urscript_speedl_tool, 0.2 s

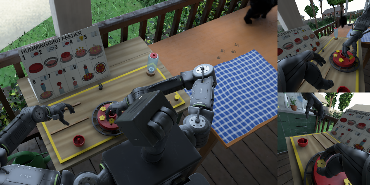R -30 1193 693, -20 89 -42, -90 0 43, 21, tips 13 22 104, 20 55 105, 6 56 105, -9 35 47, -18 35 43. L -216 1108 648, 49 87 -8, -15 0 -99, 50, tips 13 -8 104, 20 -71 105, 5 -70 105, -8 -34 55, -18 -33 50. Base. Camera 1281, 7 81 59, 100 -8 0

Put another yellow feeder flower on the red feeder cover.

speedl(in_tool([-0.002, -0.002, 0.003, 0.00, 0.00, 0.00]), a=5) # right
rq_move(236) # right
set_thumb([0.000, 0.000, 0.000]) # right
set_index([0.000, 0.000, 0.000]) # right
set_middle([0.000, 0.000, 0.000]) # right
set_ring([0.000, 0.000, 0.000]) # right
set_little([0.000, 0.000, 0.000]) # right
speedl(in_tool([0.000, 0.000, 0.000, 0.00, 0.00, 0.00]), a=5) # left
rq_move(97) # left
set_thumb([0.000, 0.000, 0.000]) # left
set_index([0.000, 0.000, 0.000]) # left
set_middle([0.000, 0.000, 0.000]) # left
set_ring([0.000, 0.000, 0.000]) # left
set_little([0.000, 0.000, 0.000]) # left
set_base([0.000, 0.000, 0.00])
